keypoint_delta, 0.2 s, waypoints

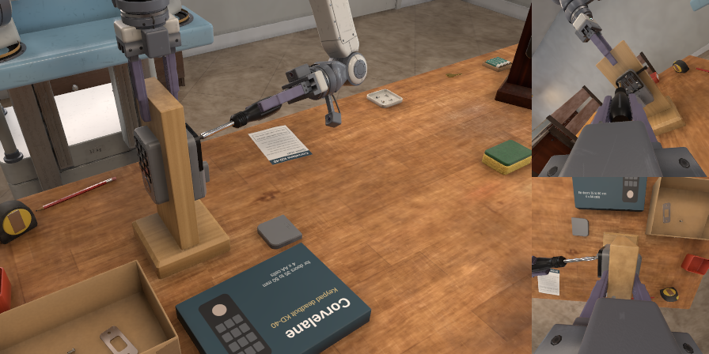R -165 364 664, 0 100 -1, -86 0 -51, 35. L -15 422 772, -74 -1 -68, -57 56 61, 29. Camera 649, 0 60 80, 100 1 0

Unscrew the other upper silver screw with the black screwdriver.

R501507502490500496507500506 L501501501507493492496504505
